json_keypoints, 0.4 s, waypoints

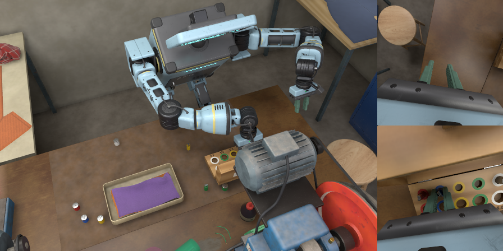R 612 49 42, 26 0 -97, 0 -100 0, 15. L 511 361 112, 27 1 -96, 0 -100 0, 32. Base. Camera 1249 -464 1239, -58 22 -78, 37 93 -1
{"right": {"points": [580.7, 48.3, 157.5, 611.7, 66.1, 41.6, 611.5, 31.1, 41.5]}, "left": {"points": [479.0, 359.9, 228.2, 510.9, 334.6, 112.3, 510.7, 386.5, 112.6]}, "base": [0.0, 0.0, 0.000]}

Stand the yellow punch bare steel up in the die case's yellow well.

{"right": {"points": [580.8, 48.3, 155.5, 611.7, 74.6, 39.7, 611.5, 22.6, 39.5]}, "left": {"points": [479.2, 360.0, 228.2, 511.0, 334.7, 112.3, 510.9, 386.6, 112.6]}, "base": [-0.1, -0.2, 0.000]}
